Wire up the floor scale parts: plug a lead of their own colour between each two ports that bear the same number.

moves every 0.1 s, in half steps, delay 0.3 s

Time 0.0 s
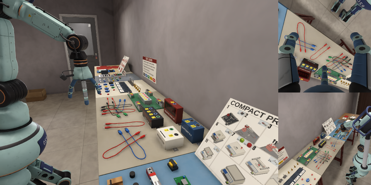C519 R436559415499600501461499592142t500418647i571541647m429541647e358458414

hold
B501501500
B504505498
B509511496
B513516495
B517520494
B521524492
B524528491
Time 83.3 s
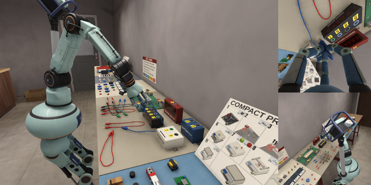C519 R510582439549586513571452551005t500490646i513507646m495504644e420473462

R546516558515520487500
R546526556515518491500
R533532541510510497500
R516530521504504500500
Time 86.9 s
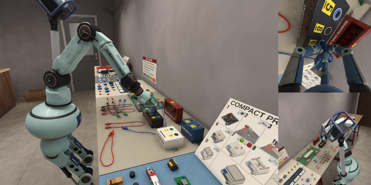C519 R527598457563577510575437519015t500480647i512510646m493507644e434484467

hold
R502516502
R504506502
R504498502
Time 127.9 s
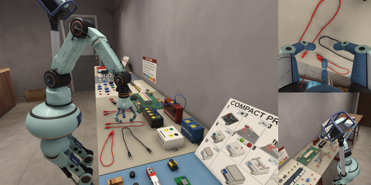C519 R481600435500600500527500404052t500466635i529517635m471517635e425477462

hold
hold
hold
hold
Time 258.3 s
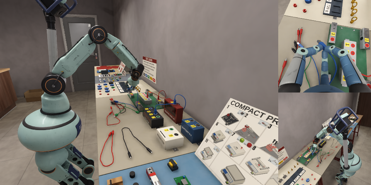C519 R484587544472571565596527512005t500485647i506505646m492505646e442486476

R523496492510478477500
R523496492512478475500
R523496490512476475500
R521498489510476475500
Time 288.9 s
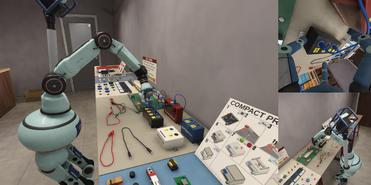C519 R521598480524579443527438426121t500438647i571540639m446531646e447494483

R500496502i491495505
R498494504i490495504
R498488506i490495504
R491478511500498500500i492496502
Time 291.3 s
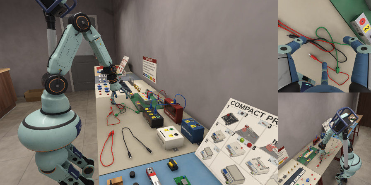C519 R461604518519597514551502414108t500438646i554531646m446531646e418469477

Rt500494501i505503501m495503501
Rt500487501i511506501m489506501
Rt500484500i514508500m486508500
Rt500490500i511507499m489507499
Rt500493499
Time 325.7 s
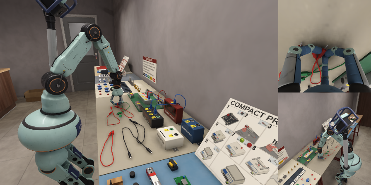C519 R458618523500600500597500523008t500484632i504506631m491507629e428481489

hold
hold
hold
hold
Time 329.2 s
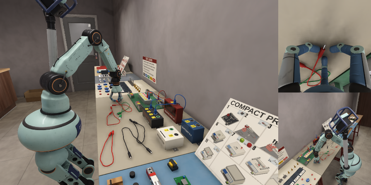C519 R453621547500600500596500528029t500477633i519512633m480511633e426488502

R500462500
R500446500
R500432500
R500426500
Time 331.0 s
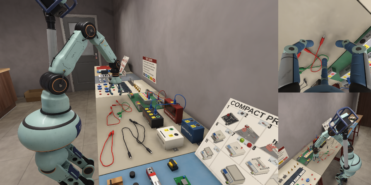C519 R453601547500600500596500528104t500439649i552530649m448530649e419478494

hold
R502494494502508504500t500508500i494496499m506496499
R505490488505520510500t500514500i490495499m510494499
R507494482509532517500i491495499m509495499
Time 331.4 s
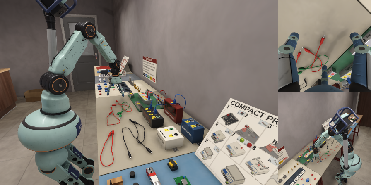C519 R453601547500600500596500528142t500419647i570540647m430541647e419478494

R507498480512540523500t500508500i490495500m509495500
R507502482512544525500t500505500i489494500m510494500
R507504482512544527500t500504500i489494500m510494500
R505504480512544527500t500505500i490494500m510494500
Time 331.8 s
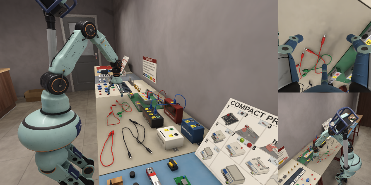C519 R453600545491599506599508511122t500432647i560535646m440535647e422477490

R505504480512546527500t500507500i489494500m510494500
R505506482512544525500t500508500i489494500m510494500
R505508484512544525500t500508500i490494500m510494500
R503508484512544525500t500509500i490494500m510494500
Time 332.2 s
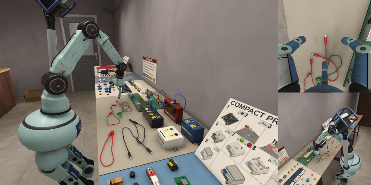C519 R454600541476595521593529479098t500438647i547528646m452528647e428478485

R503508482512546527500t500509500i490494500m511494500
R503510482512546527500t500509500i490494500m511494500
R501512482512546525500t500512500i490494500m511494500
R501514482510546523500t500512500i490494500m510494500
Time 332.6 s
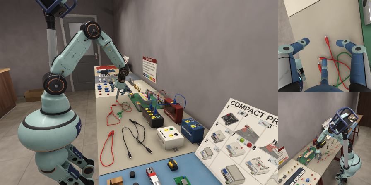C519 R455601538468586539574549453072t500449647i535520647m464520647e433480480

R501516484510544523500t500512500i496497500m505497500
R501518488507532519500t500513500i496498500m504498500
R501520492503518512500t500504499i495497498m505497498
R500512496502508506500t500515494i479488490m521488490
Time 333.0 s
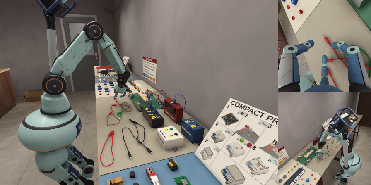C519 R456604535470576558543565437044t500463647i523514647m476513647e437482476

Rt500505498i496497498m505497498
R500500500t500515494i486492492m514492492
Rt500497503i511506505m489506505
hold
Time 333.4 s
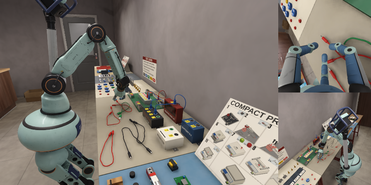C519 R456607534472572564530570434016t500477644i511507642m488506642e440484476

hold
R495512516t500502501i499500502m501500502
R492526529i497498501m503498501
R490530533t500504500i496498500m504498500
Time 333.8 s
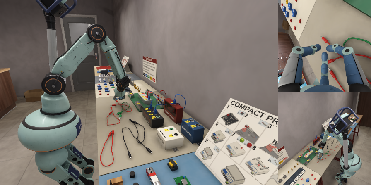C519 R456607534472572563530569434026t500477646i518510645m482510646e440484476

R490530531i497498499m503498499
R493528520500502500500t500508497i489494494m512494494
R495528510t500503499i495497498m505497498
R500520502500500500500t500508496i489494494m511494494
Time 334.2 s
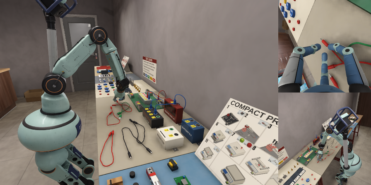C519 R454613541472572563530569434021t500481646i516509646m484509647e442488482

R500514500t500497502i506503503m494503503
R500506500i507504504m493505504
Ri509506505m491506505
Ri507506504m492506504
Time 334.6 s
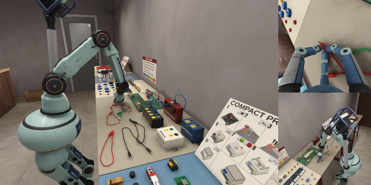C519 R454617542472572563529569434004t500487643i508504643m492504643e444492484

Ri507507503m492507503
Ri507507503m493507503
Rt500504500i492497499m508497499
Ri489497496m511497496
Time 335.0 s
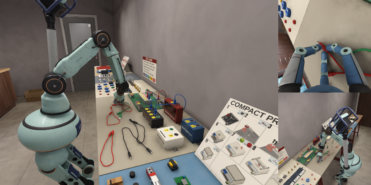C519 R454617542472572564529569434014t500482646i513505645m487505645e444492484

Ri490497496m510497496
Ri495500498m505500498
Ri496501499m504501499
Rt500501500
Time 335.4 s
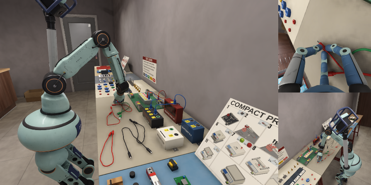C519 R454618542472572563529569434006t500486647i509504644m491503645e444492484

R500502500t500502500
hold
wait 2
R500490500
R500476500
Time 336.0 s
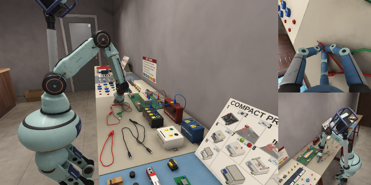C519 R454618542472572563529569434006t500487647i509504645m491504645e444492484

R500452500
R500438500
R500454502
hold
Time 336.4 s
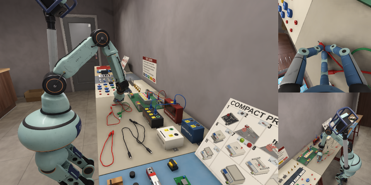C519 R454610542472572563529569434006t500488647i509505645m491504645e441488482

hold
hold
hold
hold
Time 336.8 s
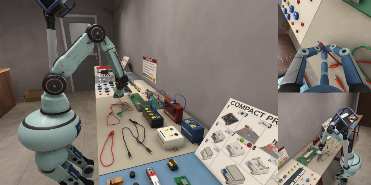C519 R454606542472572563529569434006t500488647i509505645m491504645e438484480

R506478502502500496500
R514454507503498490500
R529442514501488486500
R544440525499476484500
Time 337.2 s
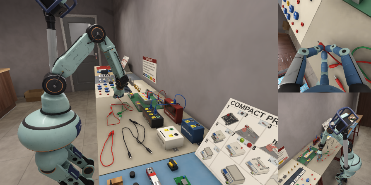C519 R454604542472572564530569435006t500488647i509505645m491505645e437483480

R550450530493472483500
R548466528487472483500
R544474525485472483500
R540480525483474483500
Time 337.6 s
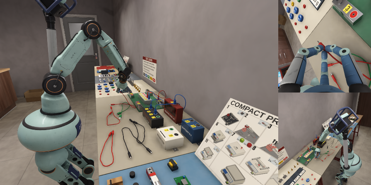C519 R462592546472576558547564439006t500488647i509505645m491505645e433479479

R538484525479476482500
R536486525477478482500
R534488523477482480500
R534488523477484478500
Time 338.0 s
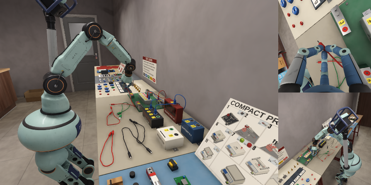C519 R471588551472587541567548443006t500488647i509505645m491505645e433482483

R532490522476484476500
R532492522476486476500
R531496520476490476500
R529496518476492474500
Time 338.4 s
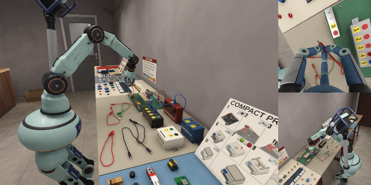C519 R479586556483596521580526446006t500488647i509505645m491505645e433485490

R529496520476492474500
R528496522478492472500
R529500520478494472500
R529500520478496470500
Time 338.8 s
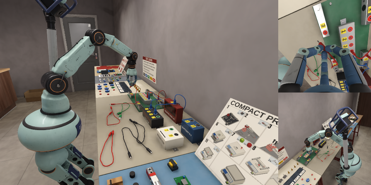C519 R486585559500600502587501450006t500488647i509505645m491505645e432490498

R529502520478498468500
R529504520480498469500
R529506520480498469500
R529506520482500469500
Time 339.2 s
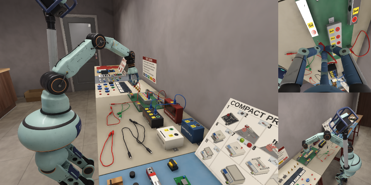C519 R494585563522597486585474455006t500488647i509505645m491505645e430496506

R528508522484500469500
R531512520484498467500
R533520520484498465500
R535526521486500467500
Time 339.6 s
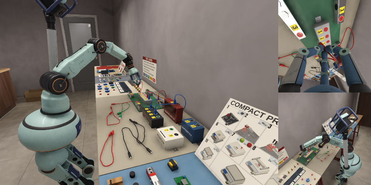C519 R501586567544586473576449460006t500488647i509505645m491505645e429504515

R527532518492500477500
R517534511497500490500
R510522505
hold
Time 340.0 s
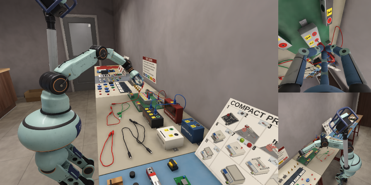C519 R508591571561571466563430466006t500488647i509505645m491504645e429517522

hold
hold
hold
hold
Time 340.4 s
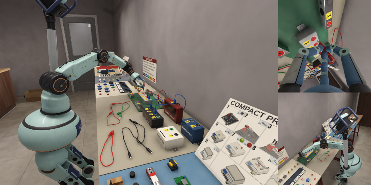C519 R509594572562570466562429466006t500488647i509505645m491504645e429520523

hold
hold
hold
hold
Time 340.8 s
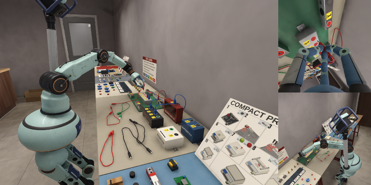C519 R509594572562570466562429466006t500488647i509505645m491504645e429519523

hold
hold
hold
hold
